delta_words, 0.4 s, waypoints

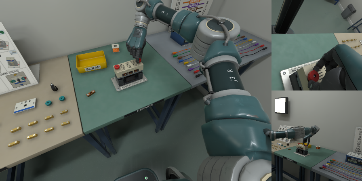R 14 359 482, 0 100 -1, -38 -1 -93, 10, tips 15 30 124, 17 64 126, 7 46 62, -10 43 55, -22 42 51. Base. Camera 482, 0 79 62, 100 0 0

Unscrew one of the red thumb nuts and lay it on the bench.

R left 1 up 1 cw 26 open 3t500497500i501503500m500500500r500500500l500500500 B500500500
